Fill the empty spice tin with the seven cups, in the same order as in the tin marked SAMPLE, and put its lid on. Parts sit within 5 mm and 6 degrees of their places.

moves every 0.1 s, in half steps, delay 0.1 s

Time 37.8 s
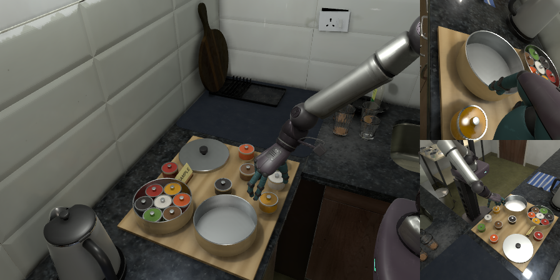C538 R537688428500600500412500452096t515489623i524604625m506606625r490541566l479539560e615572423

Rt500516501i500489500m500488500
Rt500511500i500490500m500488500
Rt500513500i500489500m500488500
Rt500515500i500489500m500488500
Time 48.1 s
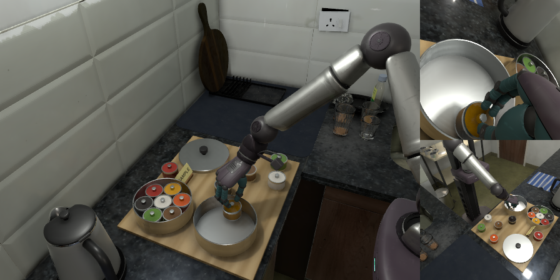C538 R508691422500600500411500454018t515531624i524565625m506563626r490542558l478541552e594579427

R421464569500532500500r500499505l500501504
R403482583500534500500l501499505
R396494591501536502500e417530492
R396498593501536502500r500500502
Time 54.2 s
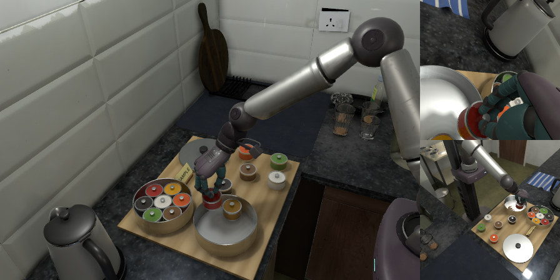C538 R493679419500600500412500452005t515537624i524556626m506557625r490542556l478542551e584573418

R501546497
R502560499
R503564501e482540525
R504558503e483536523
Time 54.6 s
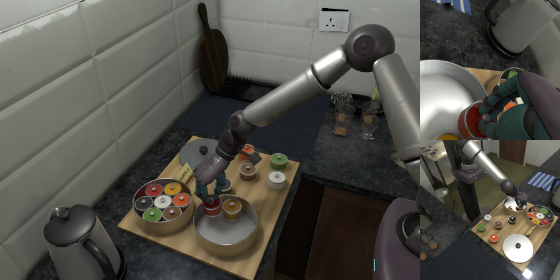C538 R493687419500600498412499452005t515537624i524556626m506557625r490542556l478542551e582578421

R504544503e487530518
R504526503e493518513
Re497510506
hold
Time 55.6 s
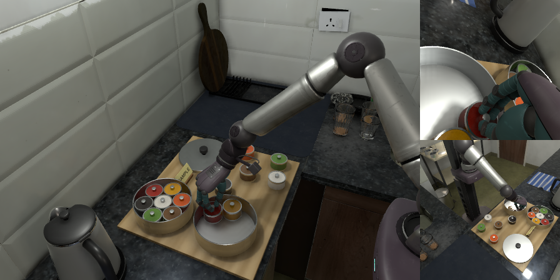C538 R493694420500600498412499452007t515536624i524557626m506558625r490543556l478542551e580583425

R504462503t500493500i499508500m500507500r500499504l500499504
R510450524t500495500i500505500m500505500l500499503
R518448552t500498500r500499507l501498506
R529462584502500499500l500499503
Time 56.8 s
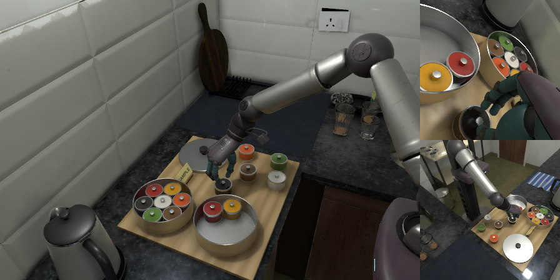C538 R502691446500600500412500452020t515529624i524565626m506565625r490540566l479539559e587586430

hold
hold
R501508497
R501518497
R501524497
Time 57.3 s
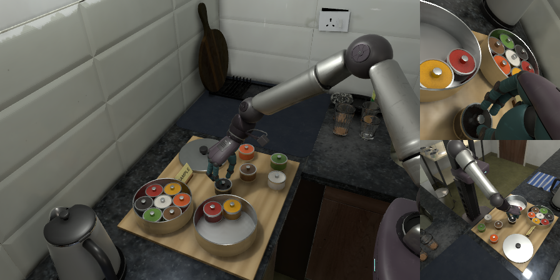C538 R502692446500600500412500452020t515529624i524565626m506565625r490540566l479539559e587587431

R501522497
R501514497
hold
hold
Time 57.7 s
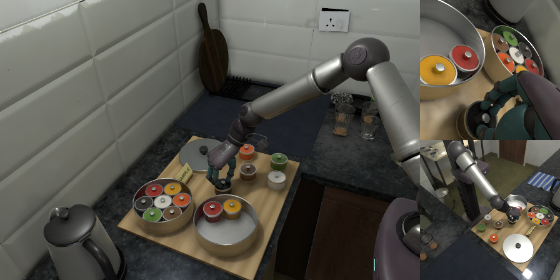C538 R502695446500600500412500452020t515529624i524564625m506565625r490540566l479539559e587589432

Rt500505500i500495500m500495500
R502504499
Ri500494500m500495500
Rt500505500i499494500m500495500
Rt500505500i499494500m500495500
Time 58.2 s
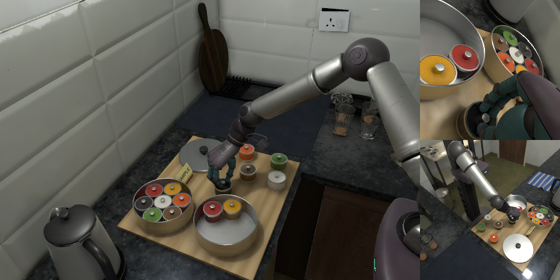C538 R502695446500600500412500452012t515532624i524560626m506560625r490540566l479539559e586589432

Rt500505500i500493500m500495500
Rt500500499i500497499m500495500
Rt500500499m500495500
Rt500508498i499495498m500499499
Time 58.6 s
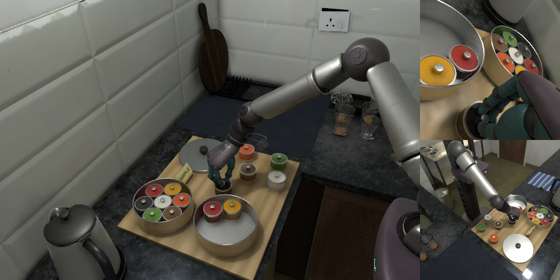C538 R501695446500600500412500452006t515534625i524556627m506555626r490540566l479539559e587589432

Rt501513497i499493498m500498498r500500498l500501498
R504502500t501517496i498492498m500497498r500500497l501500497
R504488498t501515495m500495497l501500497
R503468496t501514496r500500497l501500497
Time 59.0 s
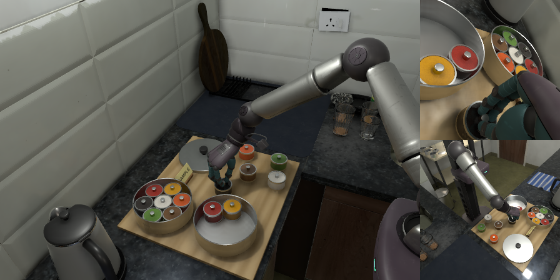C538 R502695446500600500412500452005t515535625i525555626m506554625r490540564l479539558e587589432

R502436495t502513496i498491497r500500497e503458471
R497410486t501509497i498493497m500496498l500500498e505442461
R488406461t502510497i498493497r500500497l500500498
R475416432t502511497i498492497l500500498
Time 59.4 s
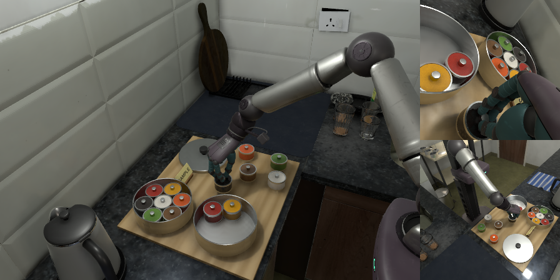C538 R502687445500600500412500452004t515536625i525555626m506555625r491540561l479539555e587584428

R468442404t502513496m499495497r500501497l500501498
R462464389
R459484384l500501499
R457494380i497491497m500496498r499501499l500501499
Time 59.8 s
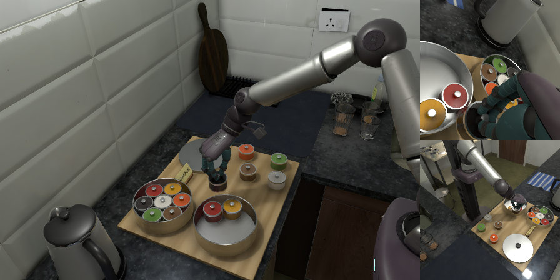C538 R497676432500600500412500452004t515536625i525555626m506554625r491541558l479540552e586574420

R460500385
R465506394
R474514421t502513496r500501499l500501499
R484520448
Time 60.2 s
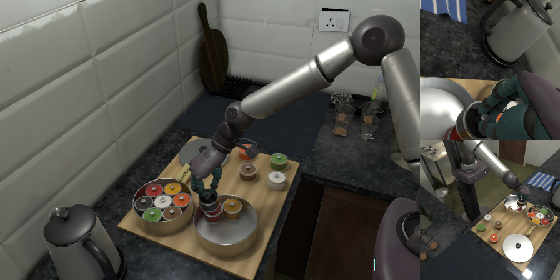C538 R490676413500600500412500452004t515536625i524556626m506554624r490542557l478541551e581571414

R493518474
hold
hold
hold
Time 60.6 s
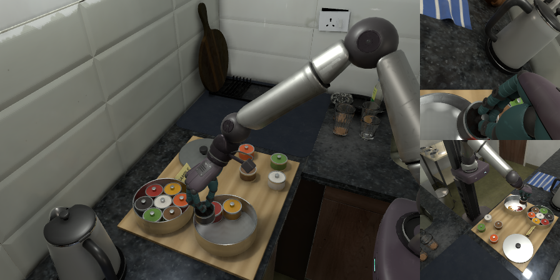C538 R488679406500600500412500452004t515536625i524556626m506554625r490542556l478542551e578571413

hold
R502502499498500501500
R501508497494500501500
R501526497
R502544499
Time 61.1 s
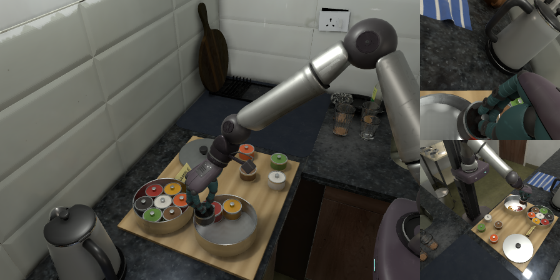C538 R488680406500600498412499452004t515536625i524556626m506554625r490542556l478542551e578572414

R500558500
R501564502
R501558502
R501546502
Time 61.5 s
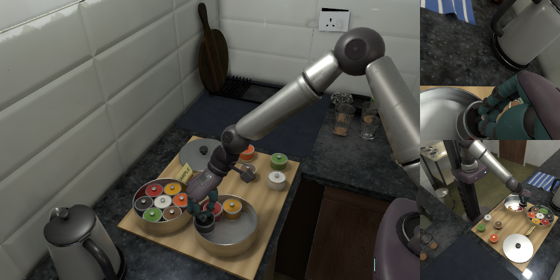C538 R487690406500600497412498452004t515536625i524556626m506554625r490542556l478542551e576578418

R501526502
hold
hold
R502500499t503513496i497490496m500497499r500501500
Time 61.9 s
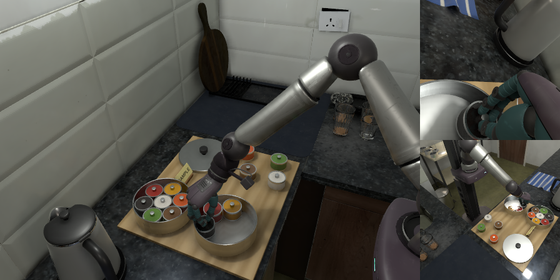C538 R487694406499600497412498452004t515536625i524556626m506554625r490542556l478542551e574582421

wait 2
Rt501507498i499495498m500498499
R502498499t499500500i501500500m500500499r500499500
R502496499t500498500i500502500m500502500
R502492499t500496500i500504500m500504500
R502474499500502500500t500492499i500510499m500509500r500499502l500499501
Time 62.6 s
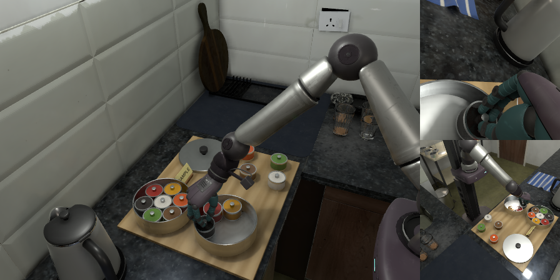C538 R487694406500600497412498452007t515534625i525558626m506555625r490542556l478542551e574582421

R506456503500504500500i499509499m500510501l501498505
R527446526503508501500t500497500i499505500m500506501r500499506l500499504
R552450552502510499500i499500500r500499504l501498504
R578464579502512499500t500502500l500499504
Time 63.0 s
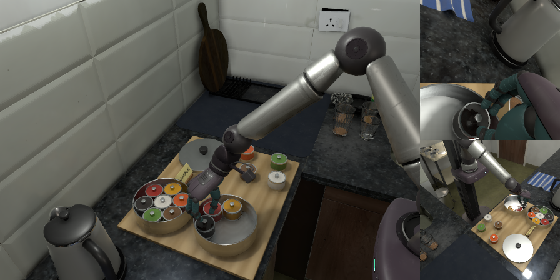C538 R489688408499600498411499454023t515528624i524566626m506565625r490541560l478540555e576578419

R592482594500512500500r500500502l501499504e576482516
R599494602500512500500
R602500604500512500500r500500502
R602500604502514499500r500500502l500500501
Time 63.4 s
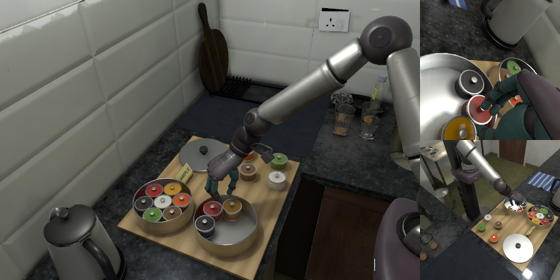C538 R504685424499600498408499461020t515529624i524565626m506565626r490541563l479539559e589574421

R602502604502514499500
R601502603502514499500r500500502
R601502603500512500500
R601500603500512500500
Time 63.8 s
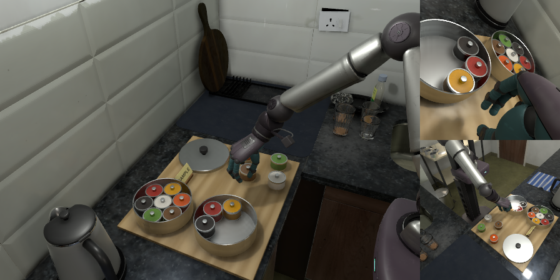C538 R520685442499600499405499468020t515529624i524565626m506565626r490540565l479539559e602574424

R601500603502512499500
R601500603502514499500
R601502601502514499500
R598508600502514499500
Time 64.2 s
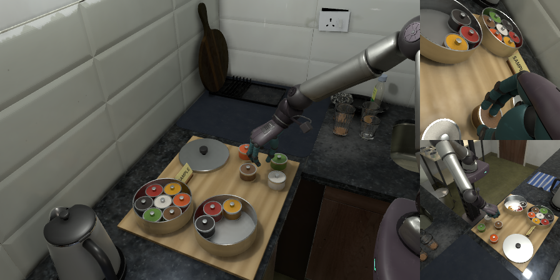C538 R537685459499600500403499475020t515529624i524565626m506565626r490540566l479539559e613576426

R590516590501512497500
R567528567500510500500
R540538538500508500500
R519532515
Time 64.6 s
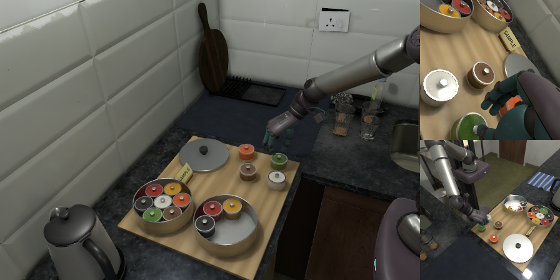C538 R551688474500600500402500482020t515529624i524565626m506565626r490540566l479539559e620580430

hold
hold
hold
hold
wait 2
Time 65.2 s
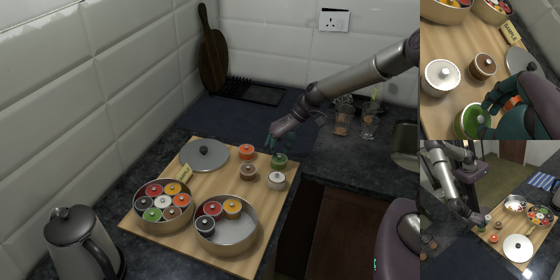C538 R552692475500600500401500484020t515529624i524565626m506565626r490540566l479539559e621583432

R498496496
hold
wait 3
R501508497
R501518497
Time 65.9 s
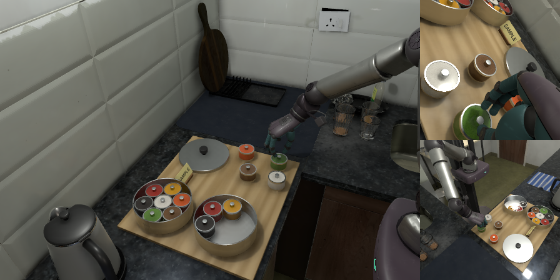C538 R552691475500600500401500484020t515529624i524565626m506565626r490540566l479539559e621583431

R501524497
R501522497
R501514497
hold
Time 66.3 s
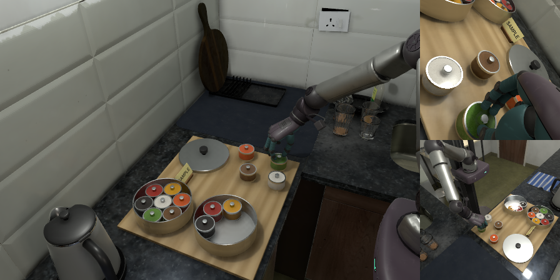C538 R552695475500600500401500484020t515529624i524565626m506565626r490540566l479539559e621585433

hold
Rt500504500i500494500m500495500
hold
Ri500494500m500495500
Rt500504500i500493499m500494499
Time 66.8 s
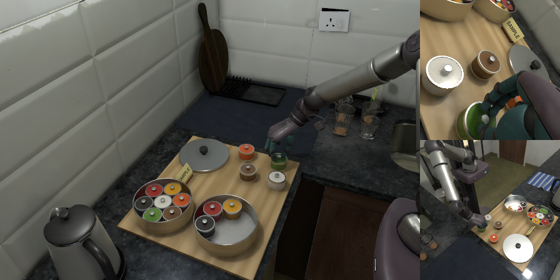C538 R551695475500600500401500484014t515532624i524562626m506561626r490540566l479539559e621585433

Rt500499500i500493500m500495500
Ri500494500m500495500
Ri500500499m500495500
Rt500502500i500497499m500500499
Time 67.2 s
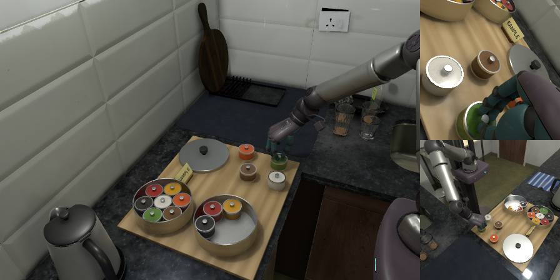C538 R551695475500600500401500484008t515532624i524555626m506555625r490540566l479539559e621585433

Rt501507499i499496499m500499499r500500499l500500499
Rt501511497i499493498m500497498r500500497l500500497
R503500496t501512497i498493498m500495498l501500497
R503482496500498500500i498493497r500500497
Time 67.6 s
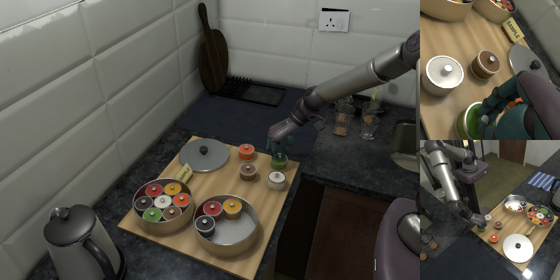C538 R552695475500600500401500484006t515533624i524554626m506554625r491540565l479539558e621585433

R501460497500494500500i498492497r500500497l501501498e491474482
R495424491500490500500t501510497i498493497l501501498e488454468
R487400480500488500500t501508498i499494498m500497499r499500497l500500498e487440457
R467402450500486500500t502509497r499500497l500500498e484438452
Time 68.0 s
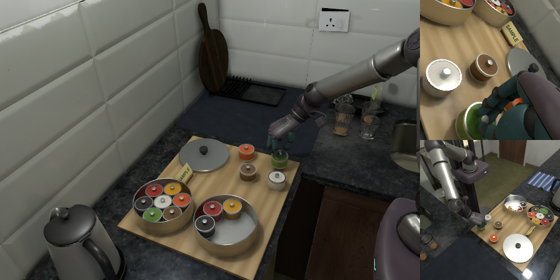C538 R552690475500600500402500481005t514533624i524553626m506553625r491540561l479540555e620582431

R447422421500484500500t502510497l500500498
R430452397500484500500t502511497i498493498m499495498r500501498l500501498
R422474387500484500500i497492497r500501498l500501498
R420490382500484500500t502511497
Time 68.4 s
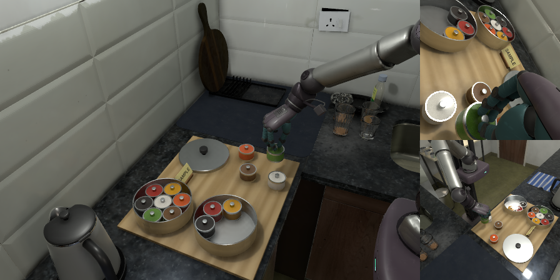C538 R544677465500600500404500473005t515534624i525554626m506553625r490540558l479540553e617572423

R421496384500484500500m500496498r500501499l500501499
R420498382500484500500t502512496m500497498
R421498384500484500500
R420498382500484500500r500501499
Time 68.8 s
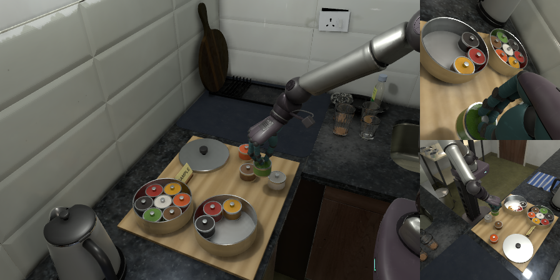C538 R532676448500600500406500465005t515533624i524553626m506552625r490541557l478541551e611568419

R421498384500484500500
R421498384500484500500
R421498384500484500500
R421498384500484500500
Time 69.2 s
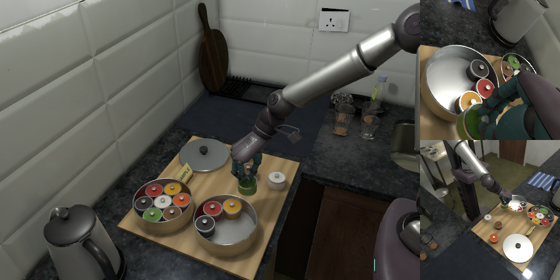C538 R517676426501600500410500455005t515534624i524554626m506553625r490542556l478542551e602566416

R421498384498484501500
R422500387499484503500
R429504395499486503500
R445514418501488502500
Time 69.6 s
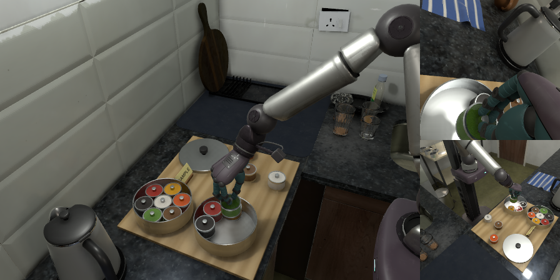C538 R504676406501600500415500447005t515534624i524554626m506553625r490542556l478542551e591566413

R464522444500492500500
R482518471
R493510488
hold
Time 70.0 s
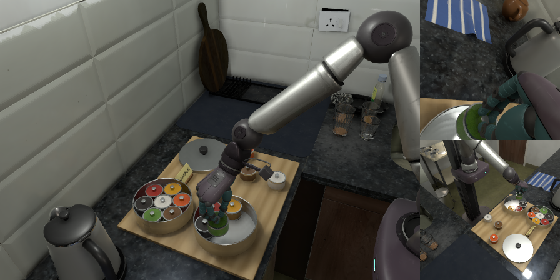C538 R496679395501600500418500442005t515534624i524554626m506553625r490542556l478542551e583568412

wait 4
R503498501
R504498503
hold
hold
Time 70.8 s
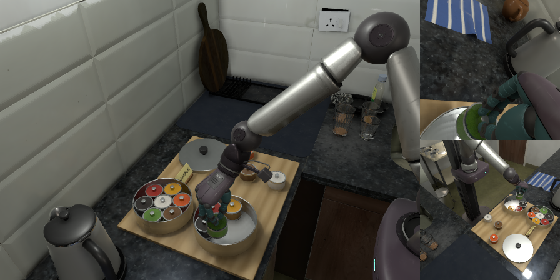C538 R496679395500600500418500443005t515534624i524554626m506553625r490542556l478542551e583569412

hold
R504504498496500502500
R503510496495500503500
R503528496
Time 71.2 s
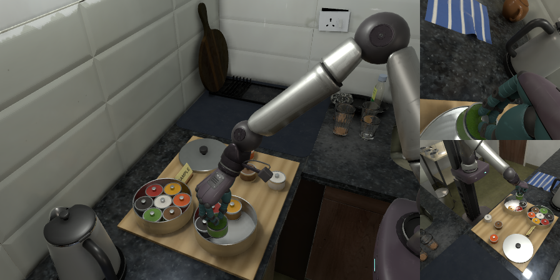C538 R496679395500600499418499442005t515534624i524554626m506553625r490542556l478542551e583569413

R501544497496500502500
R501560497
R499566498
R499558498
